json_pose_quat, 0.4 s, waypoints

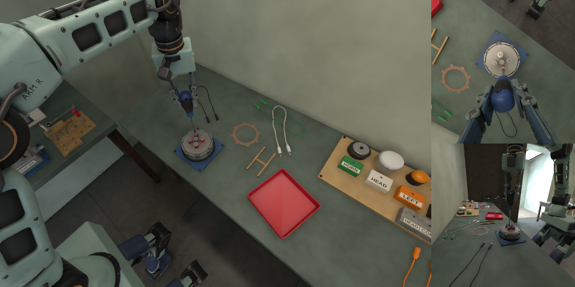R 555 132 255, -1 1 -100, -78 63 1, 32. Base. Camera 316 -253 689, 35 41 -84, 66 -75 -9
{"arm": {"position": [0.555, 0.132, 0.255], "rotation": [0.001, 0.430, -0.903, -0.005], "gripper": 0.032}, "base": [0.000, 0.000, 0.000]}

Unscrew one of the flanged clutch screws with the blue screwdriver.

{"arm": {"position": [0.555, 0.132, 0.252], "rotation": [0.000, 0.430, -0.903, -0.005], "gripper": 0.001}}
